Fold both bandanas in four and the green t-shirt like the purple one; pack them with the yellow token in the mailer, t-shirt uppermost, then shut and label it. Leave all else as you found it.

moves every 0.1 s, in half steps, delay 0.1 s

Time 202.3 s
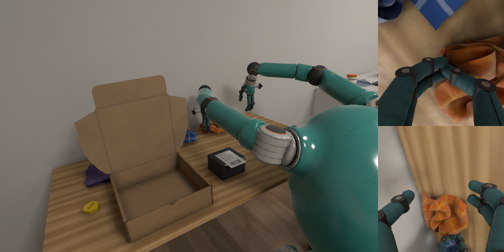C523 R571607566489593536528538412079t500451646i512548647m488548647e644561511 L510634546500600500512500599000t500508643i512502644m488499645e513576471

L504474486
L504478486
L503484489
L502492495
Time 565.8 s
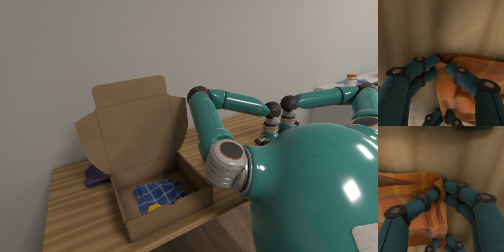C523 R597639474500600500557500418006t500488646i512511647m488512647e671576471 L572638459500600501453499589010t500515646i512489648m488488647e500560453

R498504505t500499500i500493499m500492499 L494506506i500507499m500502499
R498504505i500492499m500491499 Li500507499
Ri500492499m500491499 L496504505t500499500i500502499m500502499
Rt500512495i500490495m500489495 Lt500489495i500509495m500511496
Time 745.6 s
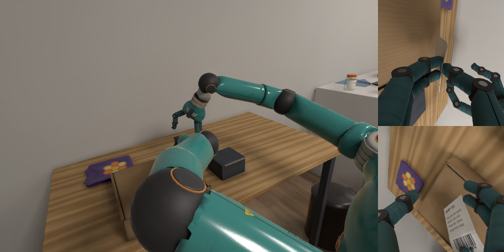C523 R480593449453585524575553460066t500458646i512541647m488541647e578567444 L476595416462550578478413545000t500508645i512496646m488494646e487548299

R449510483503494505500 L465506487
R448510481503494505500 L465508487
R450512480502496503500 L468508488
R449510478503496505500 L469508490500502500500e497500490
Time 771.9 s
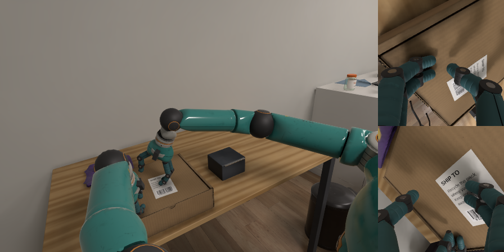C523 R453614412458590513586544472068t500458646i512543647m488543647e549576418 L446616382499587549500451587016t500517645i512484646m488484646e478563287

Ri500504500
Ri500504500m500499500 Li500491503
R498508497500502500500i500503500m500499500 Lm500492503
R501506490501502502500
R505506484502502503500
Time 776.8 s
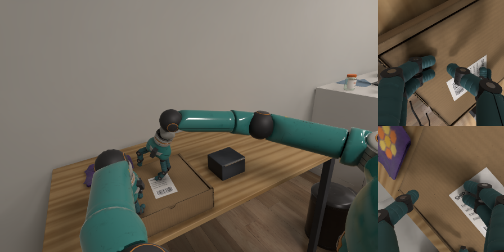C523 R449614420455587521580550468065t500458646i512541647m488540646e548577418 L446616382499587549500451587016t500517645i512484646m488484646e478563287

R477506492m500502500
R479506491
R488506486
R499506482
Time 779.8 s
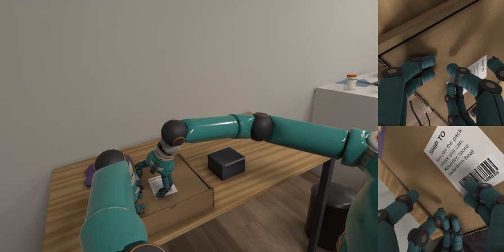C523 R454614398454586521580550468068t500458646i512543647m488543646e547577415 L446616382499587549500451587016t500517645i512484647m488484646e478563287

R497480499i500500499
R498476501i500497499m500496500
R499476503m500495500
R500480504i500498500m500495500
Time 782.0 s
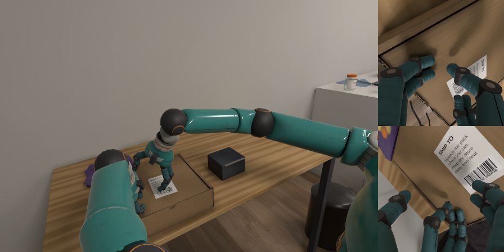C523 R454606398454586521580551468098t500442646i512557647m488557647e547573415 L446616382500587549500451587017t500517645i512483647m488484647e478563287

R520474516i500508499m500509499 L500494500
R529468518t500495499i500503500 L499486498i500494502m500498501
R539464522t500498499 L500480500i500496501m500502499
R546466525 L500474500i500503499m500504499
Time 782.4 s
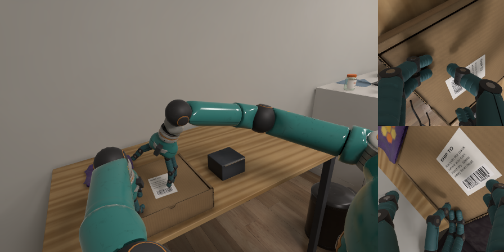C523 R458600402454586521580551468126t500426646i512574646m488573646e550570419 L446615382500588548500452588022t500517645i512478649m488479648e478562287

R551468529 L501474497i500506498m500504499
R551474529 L502474492i500506498
R550480527499502498500 L503474489
R538486518 L501480490i500502499
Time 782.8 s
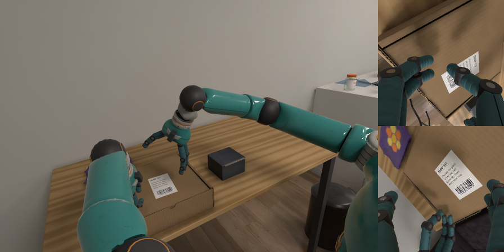C523 R469593407454586521580551468126t500425645i512574647m488574646e558568428 L446609382500588548500452588018t500517645i512482648m488483647e479560286

R517494509
L500498500
hold
hold
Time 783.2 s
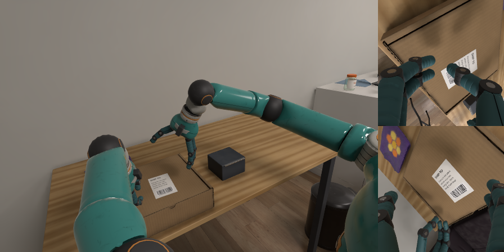C523 R474591410454586521580550467126t500425645i512574647m488574646e561568431 L446606380500588548500452588017t500517645i512484647m488483647e479559285

hold
hold
R502498499 L500500500
hold
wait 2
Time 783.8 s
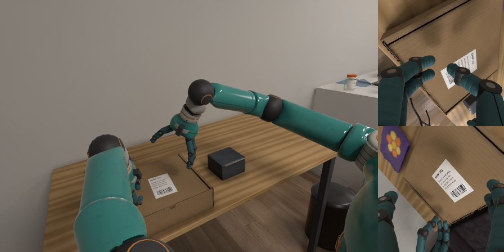C523 R474591410455586521580550467126t500425645i512574647m488574646e561567431 L446606380500588548500452588017t500517645i512484647m488483647e479559285

R516496507496510500500e512494509 L502482492t500504500i500496500m500496500
R534494516494520501500e525492520 L506466485501500502500t500513500i500488500m500488500
R543490520492522502500 L506464483t500520500i500480500m500480500
R541492521491520500500 L506474483t500525500i500475500m500475500
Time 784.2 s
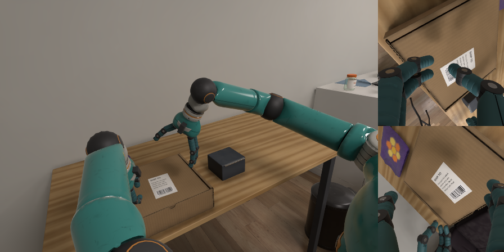C523 R477590411456587523577550460126t500425645i512574647m488574646e563566433 L447603379500587549500451587026t500522646i512480647m488479647e479557283

R539492522493520499500 L505480484498502501500t500526500i500473500m500473500
R539492517493520499500 L505482484499504503500t500526500i500472500m500473500
R539492517491522500500 L504484482497504504500t500527499i500473499m500475499
R538492518491522500500 L504484482497504504500t500521500i500478499m500483500
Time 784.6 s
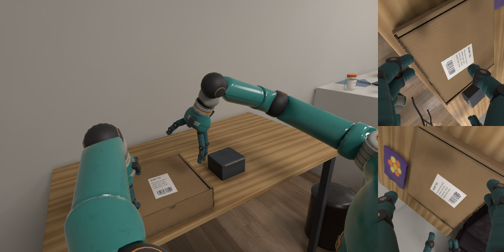C523 R486588415458588524570548446126t500425645i512574647m488574646e569566437 L448598375499587549502451587089t500554646i512448648m488447648e480555280

R538494518492520498500 L504484482497506506500i500488499m500487499
R537494516493520499500e528484514 L505484481497506506500t500505500i500495500
R536494515493520499500e533478514 L507484480496506505500i500499500
R535492513491520500500e529480511 L506484478497506504500
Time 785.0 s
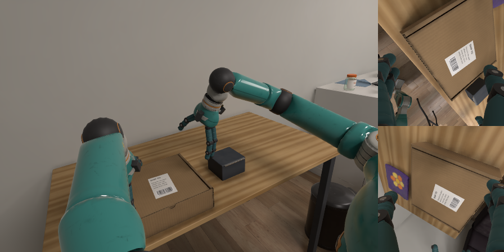C523 R495587419462589525560544433126t500425645i512574647m488574646e574565441 L449594371497588547507454588126t500575646i512426647m488427647e481553277

R535496513491522500500 L503484477498506505500
R533496514493522499500e526488510 L505488476497506506500
R532496512493520499500e527482508 L505488476497506506500
R531496510491520500500e527484508 L507488476496506505500
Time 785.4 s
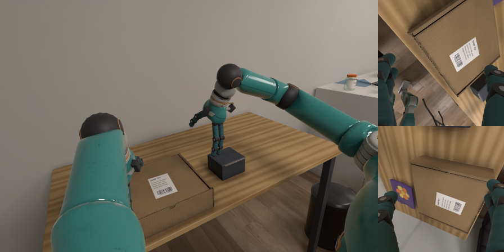C523 R502586422466590525548540422126t500425645i512574647m488574646e580561443 L450591366496589545513456589126t500575646i512426647m488426647e481551273

R528498509491520500500 L506488474497506504500
R525498509493520499500 L505490476497506504500
R523500508493518499500 L503492477497504504500
R519500505493514499500 L504492479497504504500
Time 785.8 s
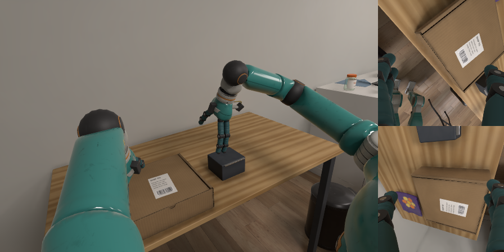C523 R508585424469592525536535414126t500425645i512574647m488574646e585559445 L452589361494590543518458589126t500575646i512426647m488426647e482550268

R515500506495512498500 L505494484497504504500
R511500503497510499500 L502496487
R505500502498506501500 L502498492499502503500e504494491
R504500500498504501500e507490501 L502500495e504492495
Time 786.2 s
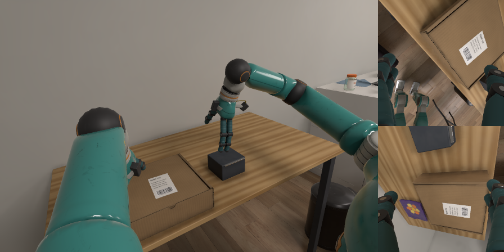C523 R512585425472593524527532409126t500425645i512574647m488574646e587559446 L452587357493590542521460589126t500575646i512426647m488426647e483550265

Re506490499
hold
L500500500
hold
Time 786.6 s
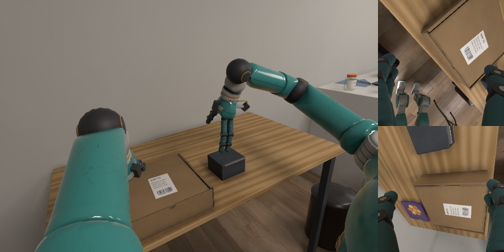C523 R512585425472593524526531409126t500425645i512574647m488574646e589558446 L452587357493590542522460589126t500575646i512426647m488426647e484549264

hold
hold
hold
hold
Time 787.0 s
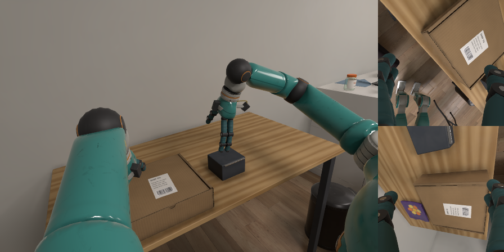C523 R512585425472593524526531409126t500425645i512574647m488574646e589558446 L453587357493590542522460589126t500575646i512426647m488426647e484549264

hold
hold
hold
hold
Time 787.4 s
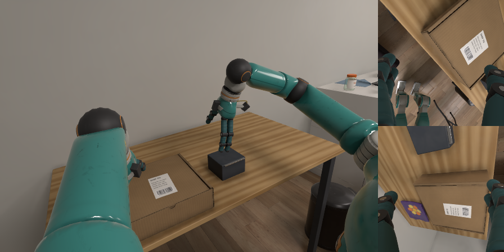C523 R512585425472593524526531409126t500425645i512574647m488574646e589558446 L452587357493590542522460589126t500575646i512426647m488426647e484549264

done
